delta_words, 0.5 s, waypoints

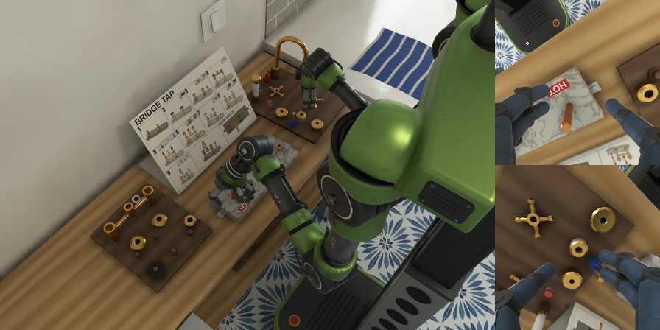R 200 1145 1059, 0 100 0, 9 0 -100, 52, tips 0 -35 145, 12 34 147, -12 34 147. L -45 1150 659, 2 100 -1, -96 2 -27, 66, tips 0 42 145, 12 -41 147, -12 -41 147. Base. Camera 1262, 0 83 56, 100 0 0

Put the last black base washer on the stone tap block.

R right 0t500500500i500500500m500500500 L left 146 down 24 near 135 tipleft 1 open 1t500500500i500500500m500500500 B500500500
